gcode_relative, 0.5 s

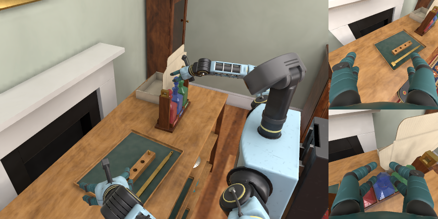R 592 -519 273, 77 -30 -56, -36 -93 0, 25, tips 19 -21 131, 19 20 131, -19 22 131, -19 -22 131. L 468 301 336, 61 -52 -59, -64 -77 2, 112, tips 19 66 131, 19 -66 131, -19 -66 131, -19 66 131. Base. Camera 133 666 937, 33 -75 -58, -91 -42 2

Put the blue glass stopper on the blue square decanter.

T1 G91 G1 X2.5 Y0.0 Z-21.9 A0.0 B0.2 C0.1 S24.7
T1 M100 (middle) 0.0 -1.0 -0.4
T1 M100 (ring) 0.0 1.2 -0.3
